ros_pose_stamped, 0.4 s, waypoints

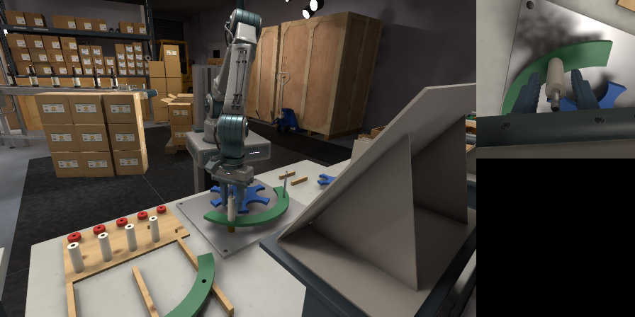R 538 -120 98, 0 0 -100, -78 -62 0, 38. Base. Camera 1098 -338 470, -86 36 -36, 38 93 2
pose: {position: {x: 0.5381, y: -0.1205, z: 0.0982}, orientation: {x: -0.901, y: 0.435, z: -0.001, w: 0.000}}
gripper: {position: 0.0379}
base: {forward: 0.0000, left: 0.0000, turn_left: 0.000}

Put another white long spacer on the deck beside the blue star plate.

pose: {position: {x: 0.5381, y: -0.1205, z: 0.1062}, orientation: {x: -0.899, y: 0.439, z: 0.001, w: 0.001}}
base: {forward: -0.0001, left: 0.0000, turn_left: 0.000}
